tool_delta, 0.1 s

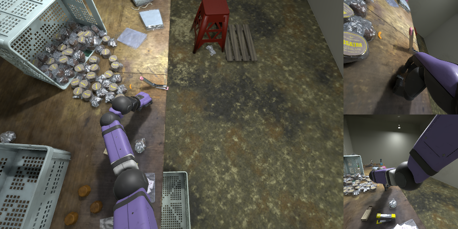R -156 757 348, 4 100 -6, 43 4 90, 3, tips 18 31 103, 18 62 103, 6 36 86, -8 31 78, -18 32 70. Base. Camera 752, 0 93 36, 100 0 0

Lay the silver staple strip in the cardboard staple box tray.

R500499503500500500504t499498501i499504502m500500501r500501501l500500501 B500500500
